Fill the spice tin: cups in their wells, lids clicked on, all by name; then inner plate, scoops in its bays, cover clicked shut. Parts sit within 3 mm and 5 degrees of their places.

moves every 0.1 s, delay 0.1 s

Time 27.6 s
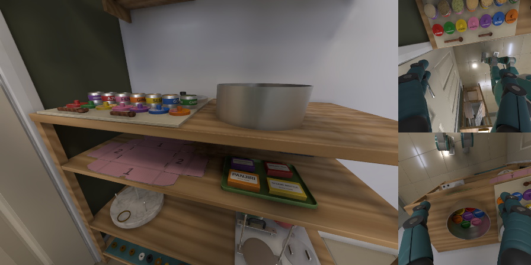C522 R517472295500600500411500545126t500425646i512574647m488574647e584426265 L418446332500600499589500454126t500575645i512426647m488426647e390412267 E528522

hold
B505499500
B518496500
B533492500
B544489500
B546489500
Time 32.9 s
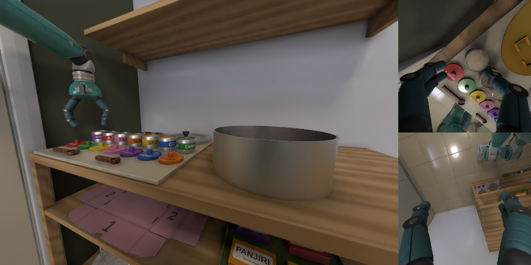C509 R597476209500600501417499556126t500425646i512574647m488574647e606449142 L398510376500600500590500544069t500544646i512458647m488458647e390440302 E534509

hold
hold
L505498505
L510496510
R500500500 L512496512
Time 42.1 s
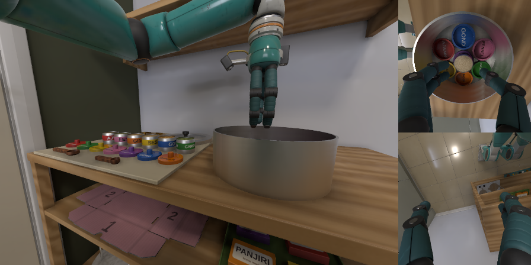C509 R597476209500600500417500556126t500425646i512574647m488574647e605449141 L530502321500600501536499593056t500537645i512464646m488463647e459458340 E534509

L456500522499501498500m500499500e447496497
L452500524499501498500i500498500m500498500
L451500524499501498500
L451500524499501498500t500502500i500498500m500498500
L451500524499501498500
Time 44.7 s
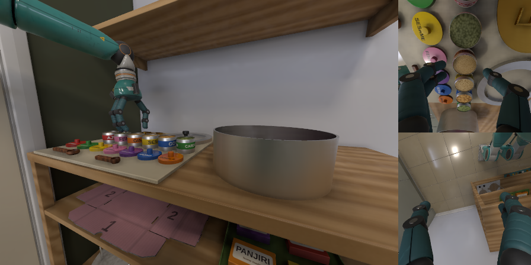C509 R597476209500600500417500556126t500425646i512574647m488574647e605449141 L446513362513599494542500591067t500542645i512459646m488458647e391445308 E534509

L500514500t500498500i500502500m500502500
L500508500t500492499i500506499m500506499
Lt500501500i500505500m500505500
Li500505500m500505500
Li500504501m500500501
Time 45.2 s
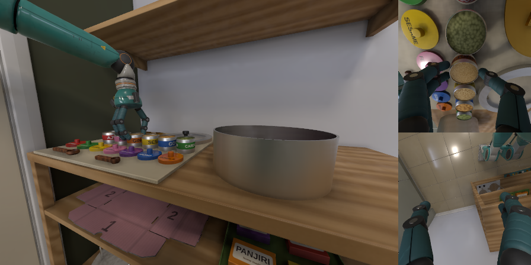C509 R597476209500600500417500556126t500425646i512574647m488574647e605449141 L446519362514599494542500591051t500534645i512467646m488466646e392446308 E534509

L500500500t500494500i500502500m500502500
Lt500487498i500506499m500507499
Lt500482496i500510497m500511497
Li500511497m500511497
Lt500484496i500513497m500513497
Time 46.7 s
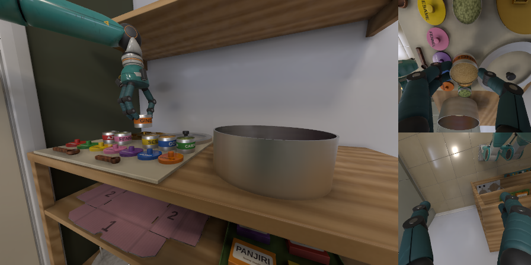C509 R597476209500600500417500556126t500425646i512574647m488574647e605449141 L457502357513599495542499591046t500532645i512470646m488468646e392446310 E534509

L551495476499500499500
L551495477
L550494477e528509527
L550495476e533507527
L550496476e538508527
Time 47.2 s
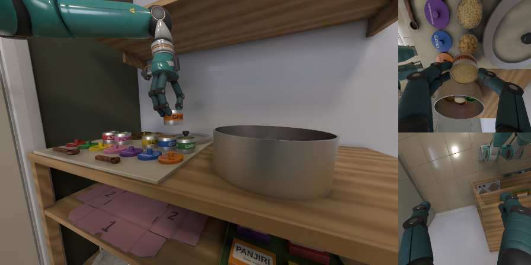C509 R597476209500600500417500556126t500425646i512574647m488574647e605449141 L484499344514599494542500591046t500532645i512470646m488468646e404452323 E534509

L550497477e543508526
L550498477e545506523
L550499477e548505520
L550499476499500500500e552504517
L550500476
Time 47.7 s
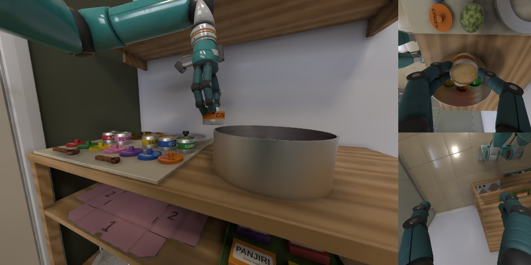C509 R597476209500600500417500556126t500425646i512574647m488574647e605449141 L508497333513599494542499591046t500532645i512470646m488468646e427455336 E534509

L550500477
L550500477
L550500476
L548501477
L543503480
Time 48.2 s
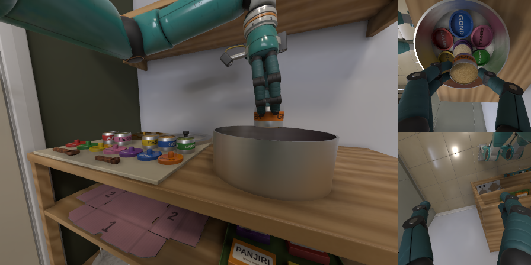C509 R597476209500600500417500556126t500425646i512574647m488574647e605449141 L538498319513599494542500591046t500532645i512470646m488468646e456457340 E534509

L535508484
L520521491e518506497
L507532497
L499534500
L499528500
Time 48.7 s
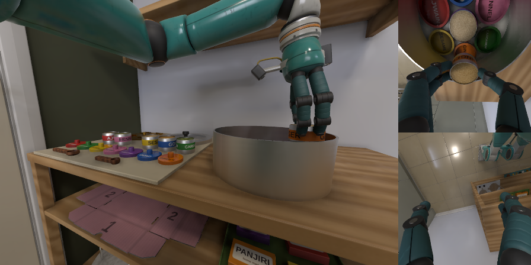C509 R597476209500600500417500556126t500425646i512574647m488574647e605449141 L550508313513599494542500591046t500532645i512470646m488468646e471460338 E534509

L500516500501500500500
hold
hold
hold
hold
L499503502
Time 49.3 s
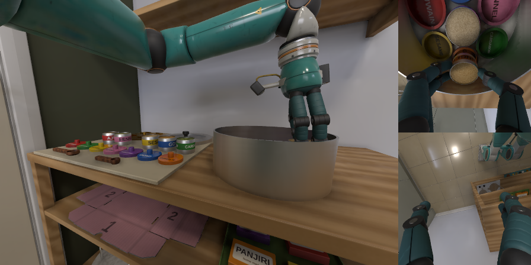C509 R597476209500600500417500556126t500425646i512574647m488574647e605449141 L550514313513599494542500591046t500532645i512470646m488468646e471464339 E534509

L498506503
L498508502
L499509500
L500509500
L500508500
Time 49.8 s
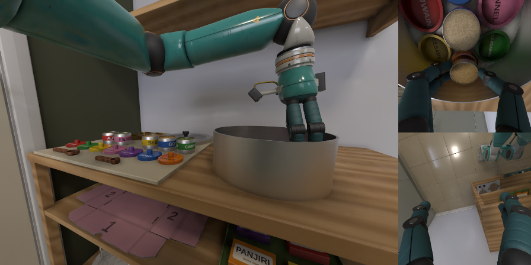C509 R597476209500600500417500556126t500425646i512574647m488574647e605449141 L549518314513599494542500591046t500532645i512470646m488468646e470466339 E534509

L500505500
hold
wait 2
L500500500t500492499i500506499m500506499
L500501500t500501500i500501500m500501500
L500500500t500501500i500498500m500498500
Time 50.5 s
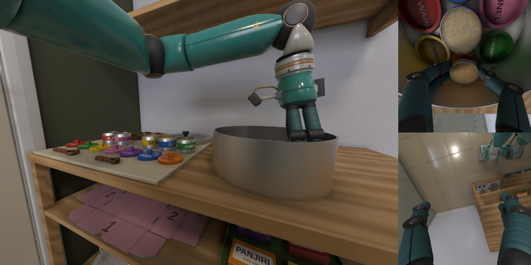C509 R597476209500600500417500556126t500425646i512574647m488574647e605449141 L549519314513599494542500591046t500532645i512470646m488468646e470467339 E534509

Lt500502500i500497500m500497500
L500498500t500502500i500497500m500497500
L500495500t500502500
L500485500i500497500
L500475500
L500468501t500501500m500499500
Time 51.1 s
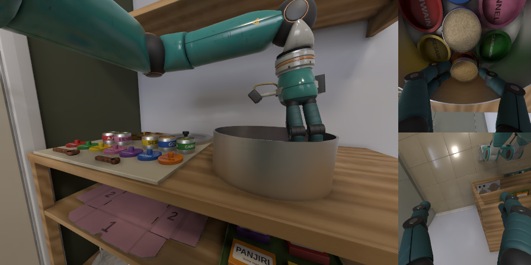C509 R597476209500600500417500556126t500425646i512574647m488574647e605449141 L549517313513599494542500591053t500536645i512466646m488465646e470466339 E534509

L497467501i500498500
L489474505500502501500t500501500m500499500
L480484510501504503500t500502500i500498500m500498500
L469493516502505504500
L460498520503507505500t500503500i500497500m500497500
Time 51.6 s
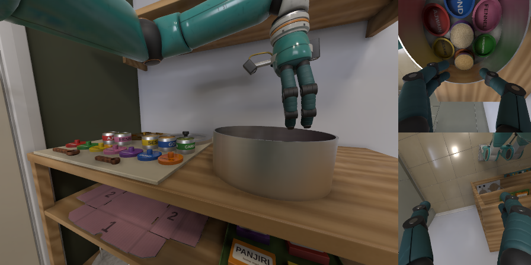C509 R597476209500600500417500556126t500425646i512574647m488574647e605449141 L545502316512599495544500590056t500537645i512464646m488464646e467459339 E534509

L454500523503508506500
L452500524503508507500t500503500i500497500m500497500
L451500525504508507500
L451500525504508507500t500502500i500498500m500497500e459492496
L451500525504508506500e460494494
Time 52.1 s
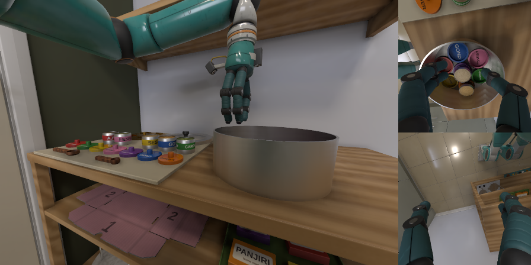C509 R597476209500600500417500556126t500425646i512574647m488574647e605449141 L521502328501600500556500583063t500541645i512461646m488461646e447457340 E534509

L452500524505509506500t500502500i500498500m500498500e461495492
L452502524505509506500m500498500
L455504522504507506500
L470512515503505504500
L485518507
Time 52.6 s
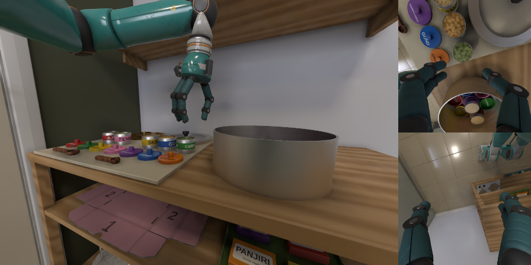C509 R597476209500600500417500556126t500425646i512574647m488574647e605449141 L495503341491599509568500573067t500543645i512459646m488458646e426455335 E534509

L495514503501501501500
hold
hold
hold
hold
L500507500
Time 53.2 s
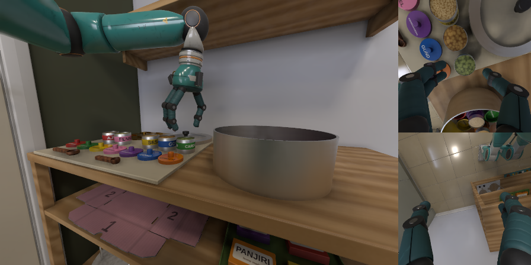C509 R597476209500600500417500556126t500425646i512574647m488574647e605449141 L491508344489599511570500571068t500543645i512459646m488458646e422456334 E534509

L500515500t500499500i500500501m500501500
L500519500t500496500i500503500m500503500
L500518500m500504500
L500516500t500489500i500512500m500511500
L500513500t500497500i500502500m500502500
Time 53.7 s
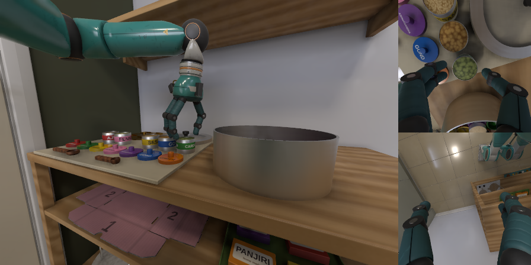C509 R597476209500600500417500556126t500425646i512574647m488574647e605449141 L491515344489599511570500572063t500540645i512460646m488460646e422458335 E534509

L500508500t500492499i500506499m500506499
Lt500501500i500505500m500505500
L500500500500499500500i500505500m500505500
Li500499501m500500501
Lt500493499i500502500m500501500
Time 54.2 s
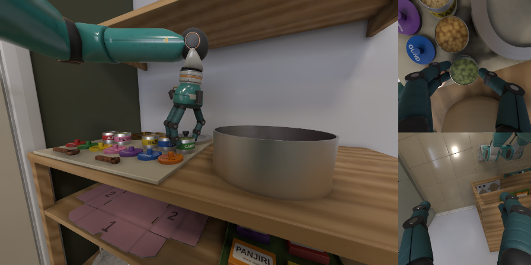C509 R597476209500600500417500556126t500425646i512574647m488574647e605449141 L491518344489599511570500572051t500535645i512468646m488468646e422460335 E534509

Lt500487498i500507499m500507499
Lt500483497i500511498m500511498
Li500512497m500512497
Lt500485497i500514497m500514497
hold
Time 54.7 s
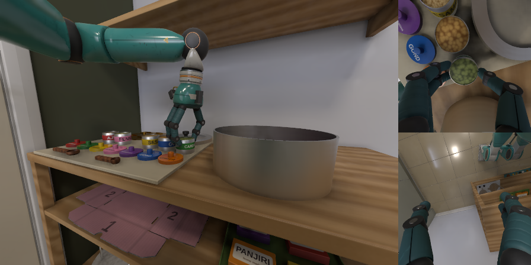C509 R597476209500600500417500556126t500425646i512574647m488574647e605449141 L491518344489599511569500572047t500532645i512468647m488468647e422460335 E534509

L500498500
L500488500t500484496i500513497m500513497
L500475500
L501463500500501500500
L503458499499502500500e503483498
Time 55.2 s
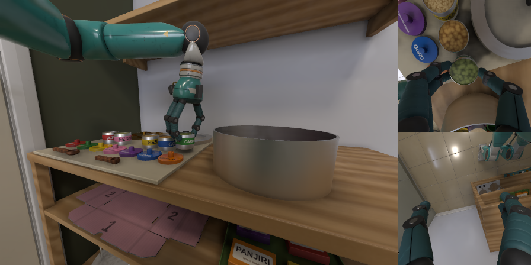C509 R597476209500600500417500556126t500425646i512574647m488574647e605449141 L491513344489599511569500572047t500532645i512469646m488469646e422458335 E534509

L510464497499508500500e510486501
L518475495500514500500
L523488494500518500500
L524497494500519500500
L524500494500519500500
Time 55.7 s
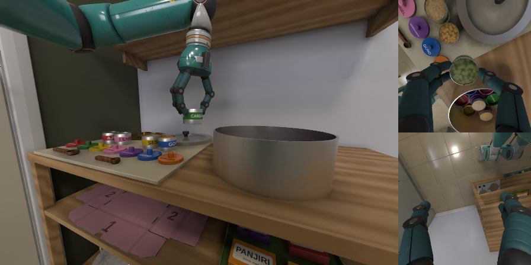C509 R597476209500600500417500556126t500425646i512574647m488574647e605449141 L497498342491599512581500558047t500532645i512469646m488469646e428453336 E534509

L524500494500519500500
L524500494500519500500
L524500493500519499500
L524500493500519499500
L524500494500519499500
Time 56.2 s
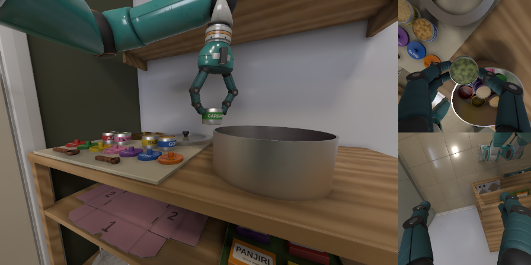C509 R597476209500600500417500556126t500425646i512574647m488574647e605449141 L510498338496599514597500526047t500532645i512469646m488469646e440455339 E534509

L524500494500519500500
L523500494501519500500
L523500494501519499500
L524500494500519499500
L524500494500519500500
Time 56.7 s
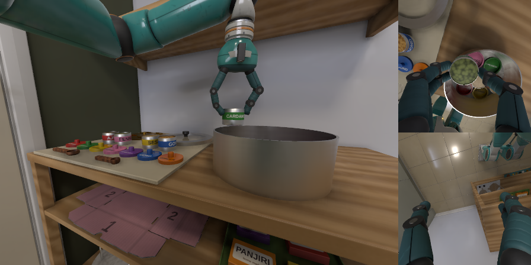C509 R597476209500600500417500556126t500425646i512574647m488574647e605449141 L522498335501599515600500494047t500532645i512469646m488469646e450456340 E534509

L524500494500519500500
L524499494500519500500
L524499493500519500500e519498498
L524500493500519499500
L523501494500519499500
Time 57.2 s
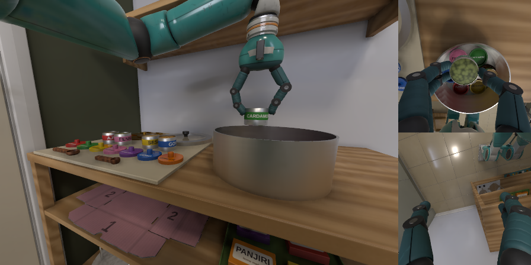C509 R597476209500600500417500556126t500425646i512574647m488574647e605449141 L537498332506599513590500456047t500532645i512469646m488469646e461457340 E534509

L521503495500517500500
L517508496500514500500
L510521498500508500500
L503533499500503500500
L500534500
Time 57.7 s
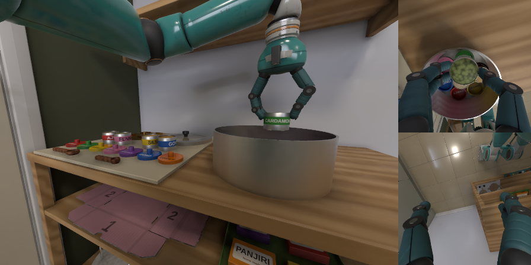C509 R597476209500600500417500556126t500425646i512574647m488574647e605449141 L546502329510599511574500433047t500532645i512469646m488469646e469460339 E534509

L500528500
L500516500
hold
hold
hold
hold
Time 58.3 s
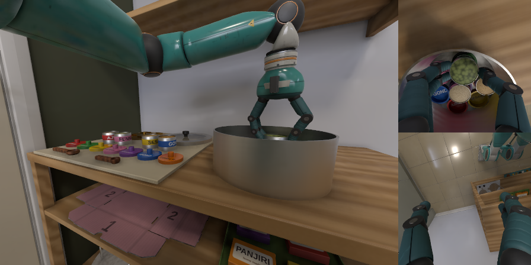C509 R597476209500600500417500556126t500425646i512574647m488574647e605449141 L547514329510599511574500433047t500532645i512469646m488469646e468466340 E534509

L501503500
L501507500
L501509500
L501508500
L500508500
L500508500
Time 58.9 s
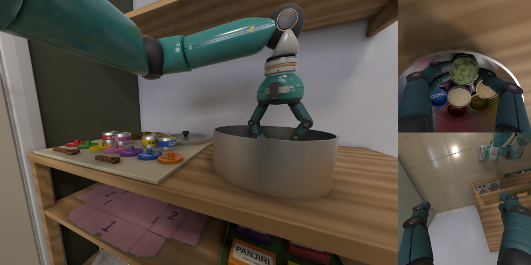C509 R597476209500600500417500556126t500425646i512574647m488574647e605449141 L547517329510599511574500433047t500532645i512469646m488469646e468468340 E534509

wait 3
L500501500t500492498i500506499m500506499
Lt500499500i500501500m500501500
Lt500502500i500498500m500499500
L500500500t500503500i500497500m500497500
L500499500t500503500i500497500m500497500
L500496500
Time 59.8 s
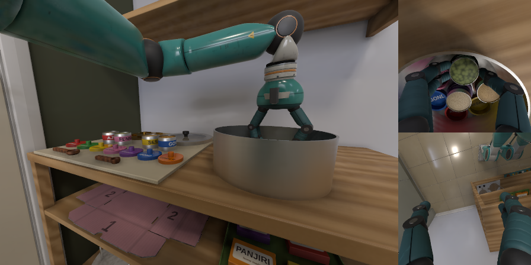C509 R597476209500600500417500556126t500425646i512574647m488574647e605449141 L547519329510599511574500433051t500535645i512467647m488467646e468469340 E534509

L500486500i500498500
L500476500m500499500
L500469500
L498467501
L492473503500497500500
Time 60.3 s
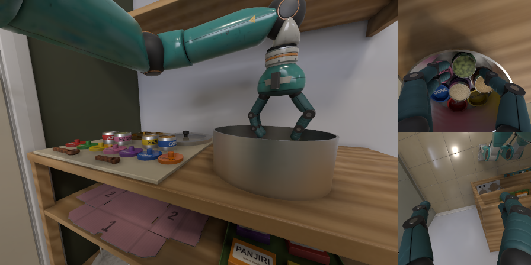C509 R597476209500600500417500556126t500425646i512574647m488574647e605449141 L547510329510599511574500433055t500537645i512464647m488465646e469464340 E534509

L483482505500493500500t500501500i500499500m500499500
L472491509500489500500
L464497512500486500500t500502500i500498500m500498500
L458500514500484500500e461494502
L455500515500483501500m500498500
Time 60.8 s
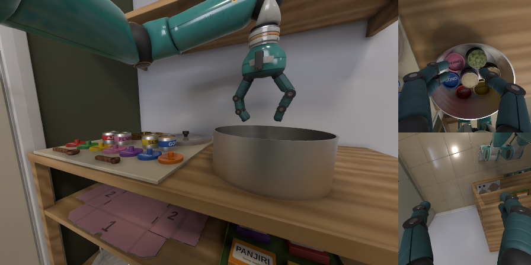C509 R597476209500600500417500556126t500425646i512574647m488574647e605449141 L536502333509599512583500444057t500537645i512464647m488464646e459460341 E534509

L453500516500482501500
L453501516500482500500t500501500i500499500
L453500516500482500500m500499500
L453500515499482500500t500502500i500498500m500499500
L453500516499482501500t500501500
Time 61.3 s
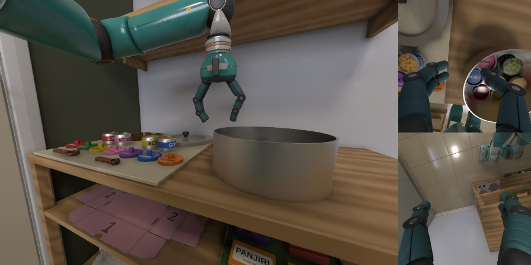C509 R597477209500600500417500556126t500425646i512574647m488574647e605449141 L513502340505599515596500471059t500539645i512462646m488462646e434458338 E534509

L453500516500482501500t500501500m500498500
L453499516500482500500t500501500
L453499516500482500500i500499500
L453500516500482501500t500501500
L453500516500482501500t500502500i500498500m500499500
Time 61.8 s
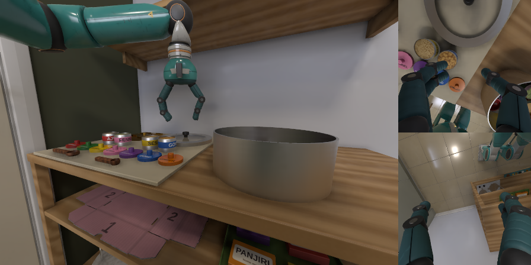C509 R597477209500600500417500556126t500425646i512574647m488574647e605449141 L485502350499599515600499508063t500540645i512461646m488461646e412455329 E534509

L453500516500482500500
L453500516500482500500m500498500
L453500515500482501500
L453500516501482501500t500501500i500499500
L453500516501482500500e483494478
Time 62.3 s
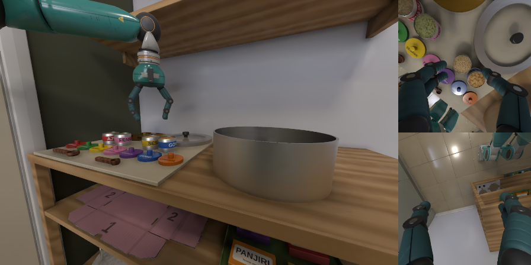C509 R597477209500600500417500556126t500425646i512574647m488574647e605449141 L460503358494599513591500541066t500542645i512459646m488459646e397449316 E534509

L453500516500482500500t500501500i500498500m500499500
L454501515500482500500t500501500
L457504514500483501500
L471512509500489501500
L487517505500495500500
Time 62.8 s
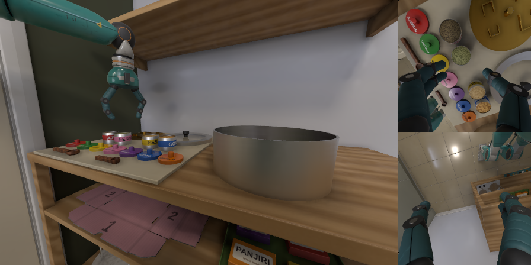C509 R597476209500600500417500556126t500425646i512574647m488574647e605449141 L435503367490599510573500569068t500543645i512458646m488458646e390445306 E534509

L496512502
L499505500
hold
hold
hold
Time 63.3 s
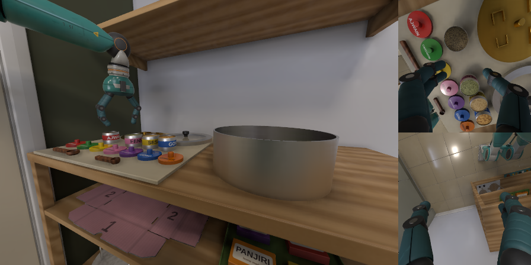C509 R597476209500600500417500556126t500425646i512574647m488574647e605449141 L431508368490599510570500572068t500543645i512458646m488458646e389445305 E534509

L509500496
L518500490
L523500487501500501500
L524500486
L523501487
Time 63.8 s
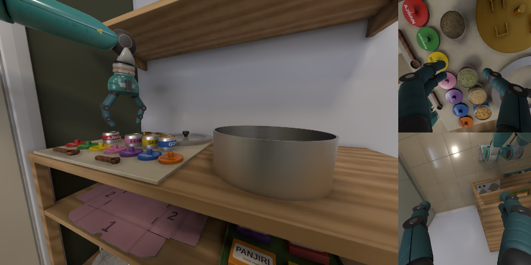C509 R597476209500600500417500556126t500425646i512574647m488574647e605449141 L439508364489599511570500572068t500543645i512458646m488458646e390445306 E534509

L519501489
L511500494
hold
hold
hold
hold
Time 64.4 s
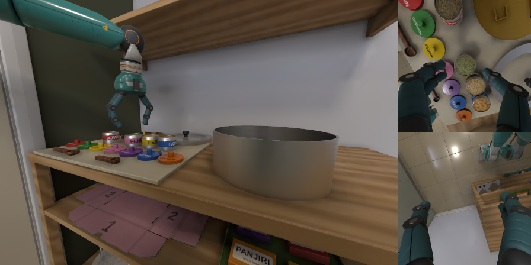C509 R597476209500600500417500556126t500425646i512574647m488574647e605449141 L445508360489599511570500572068t500543645i512458646m488458646e392446309 E534509

L500500500
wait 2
L500508500i500501500
L500515500
L500519500499501500500t500495500i500503500m500503500
L500518500t500497500i500503500
L499516500t500489500i500511500m500512500
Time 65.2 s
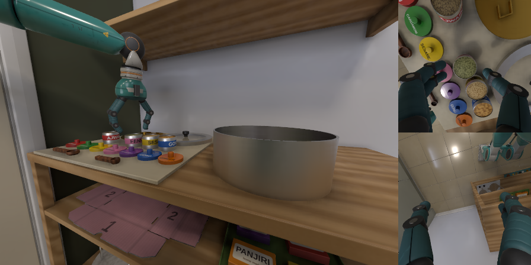C509 R597476209500600500417500556126t500425646i512574647m488574647e605449141 L445513360489599510570500572067t500543645i512458646m488459646e392446309 E534509

L499514500t500497500i500502500m500502500
L500508500t500492499i500506500m500506500
Lt500501500i500505500m500505500
Li500505500m500505500
L500500500i500505500m500500501
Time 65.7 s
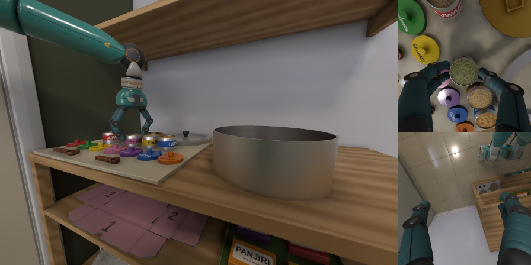C509 R597476209500600500417500556126t500425646i512574647m488574647e605449141 L445519360489599510570501571051t500534645i512466647m488466646e392447310 E534509

Lt500494499m500503499
Lt500487498i500506499m500507499
Lt500482496i500510497m500511497
Lt500485497m500511498
Lt500484496i500513497m500513497
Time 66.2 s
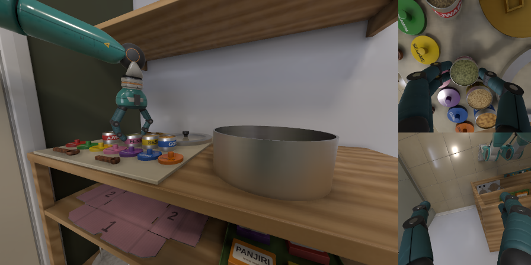C509 R597476209500600500417500556126t500425646i512574647m488574647e605449141 L445519360489599510570500571047t500533645i512470647m488468646e392447310 E534509

hold
L500498500
L500488500
L501476500
L502468499
L506466498500501500500
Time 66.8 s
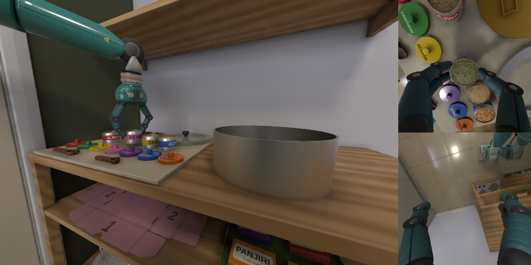C509 R597476209500600500417500556126t500425646i512574647m488574647e605449141 L445514360489599510570500571046t500533645i512470646m488469646e392446309 E534509

L523473494500504499500
L540483489500506500500
L550491485500508500500
L553494485499509500500
L554495484499509500500e534511532
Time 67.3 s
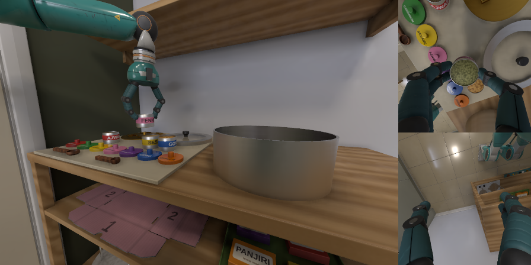C509 R597476209500600500417500556126t500425646i512574647m488574647e605449141 L460501356490599512576500565046t500533645i512470646m488469646e398449317 E534509

L554495484500509500500e539507530
L553495484500509500500
L553496485500508500500
L553496485500508500500
L554496484500509499500
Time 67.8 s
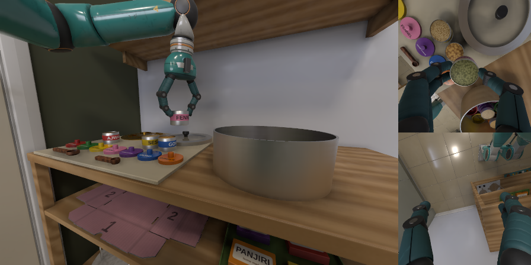C509 R597476209500600500417500556126t500425646i512574647m488574647e605449141 L486499348492599513585500553046t500533645i512470646m488469646e420455333 E534509

L553498484500509499500e550497512
L553499484500509500500e550493508
L552500485500509500500e548491504
L548500486500508499500e545490500
L538501489500506499500e535492498
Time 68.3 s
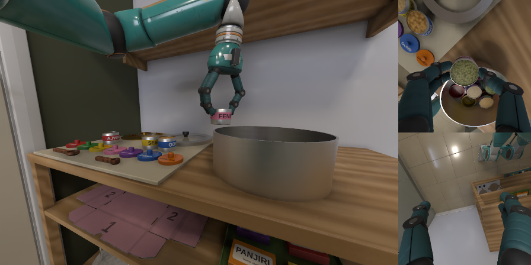C509 R597476209500600500417500556126t500425646i512574647m488574647e605449141 L517498339494599514593500537046t500533645i512470646m488469646e447454340 E534509

L528501492500505500500
L517505495
L509512497500502499500
L503522499
L500529500
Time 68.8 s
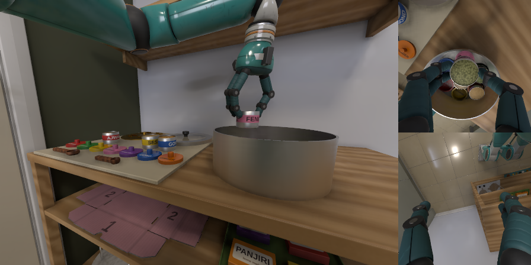C509 R597476209500600500417500556126t500425646i512574647m488574647e605449141 L531500335495599514595500530046t500533645i512470646m488469646e460453339 E534509

L500531500
L500527500
L500516500
hold
hold
